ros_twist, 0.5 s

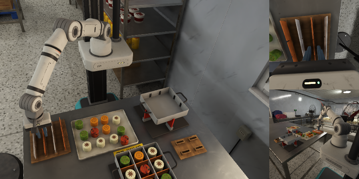R 598 -432 59, 1 0 -100, 3 -100 0, 20. Base. Camera 1299 -291 933, -67 32 -67, 36 93 8

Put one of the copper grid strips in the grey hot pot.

twist: {linear: {x: -0.001, y: 0.001, z: -0.043}, angular: {x: 0.00, y: 0.00, z: 0.00}}
gripper: {position: 0.020}
cmd_vel: {linear: {x: 0.000, y: 0.000}, angular: {z: 0.000}}
